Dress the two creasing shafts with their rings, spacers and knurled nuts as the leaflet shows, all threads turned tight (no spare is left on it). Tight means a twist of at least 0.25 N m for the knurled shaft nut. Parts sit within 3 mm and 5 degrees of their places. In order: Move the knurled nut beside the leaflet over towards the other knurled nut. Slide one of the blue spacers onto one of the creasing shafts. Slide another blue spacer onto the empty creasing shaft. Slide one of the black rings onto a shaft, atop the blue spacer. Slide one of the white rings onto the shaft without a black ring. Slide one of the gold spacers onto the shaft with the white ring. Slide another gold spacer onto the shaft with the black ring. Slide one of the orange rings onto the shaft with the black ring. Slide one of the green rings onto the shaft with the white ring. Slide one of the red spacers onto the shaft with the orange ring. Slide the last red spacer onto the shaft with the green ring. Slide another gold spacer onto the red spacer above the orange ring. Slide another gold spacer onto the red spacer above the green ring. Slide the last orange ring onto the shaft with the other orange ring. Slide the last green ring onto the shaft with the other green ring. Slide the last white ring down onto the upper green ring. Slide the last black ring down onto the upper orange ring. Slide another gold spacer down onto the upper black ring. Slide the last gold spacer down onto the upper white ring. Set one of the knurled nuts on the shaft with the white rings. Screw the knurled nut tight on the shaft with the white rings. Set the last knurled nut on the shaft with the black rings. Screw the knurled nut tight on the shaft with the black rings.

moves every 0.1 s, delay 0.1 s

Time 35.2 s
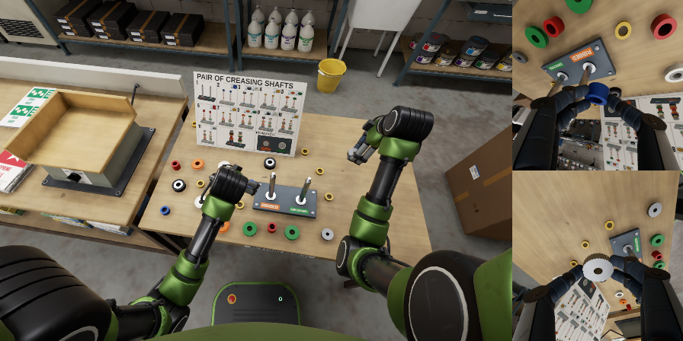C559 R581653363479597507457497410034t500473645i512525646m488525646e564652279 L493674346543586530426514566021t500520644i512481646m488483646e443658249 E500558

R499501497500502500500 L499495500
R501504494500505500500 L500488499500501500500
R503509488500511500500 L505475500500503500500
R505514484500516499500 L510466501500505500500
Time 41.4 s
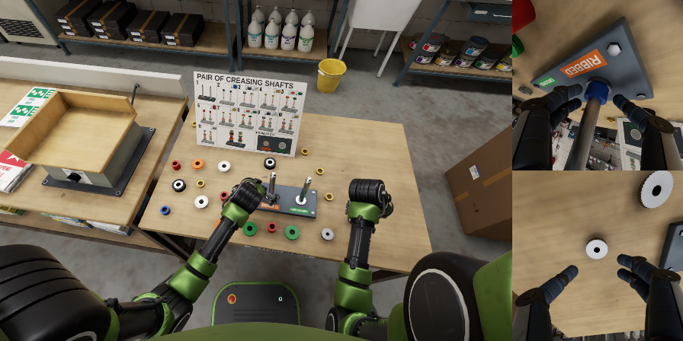C559 R593696327504598519403499526056t500463645i512536646m488536646e551658240 L512703351556579525438520576044t500531646i512470646m488469646e445658251 E500558

L479480485
L466475481500499500500
L451480482500498501500t500501500
L441488486500497502500
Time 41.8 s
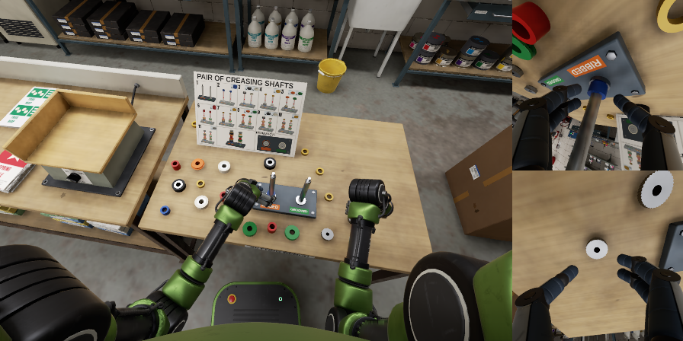C559 R593696327504598519403499526056t500463645i512536646m488536646e551658239 L506698347556579525438520576046t500532646i512469646m488469646e442658246 E500558

L436497491499497502500
L434500493499497502500
L433501493499497503500
L433501493500496503500
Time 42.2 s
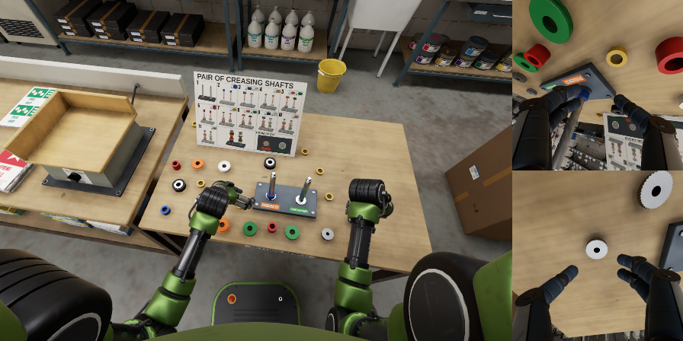C559 R593696328504598519403499526056t500463645i512536646m488536646e552658240 L485695344554580526435519574047t500532646i512469646m488469646e439657235 E500558

L433501493500496503500
L434500493500496503500
L433500493500497503500
L433501493499497503500
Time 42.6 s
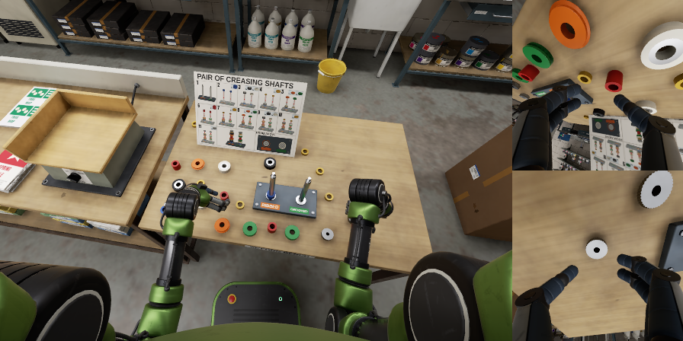C559 R593696328504598519403499526056t500463645i512536646m488536646e552658240 L462696342550582528432518571047t500532646i512469646m488469646e443656228 E500558

L433501494499496503500
L434501494499496503500
L433501493500496503500
L433501493500497503500
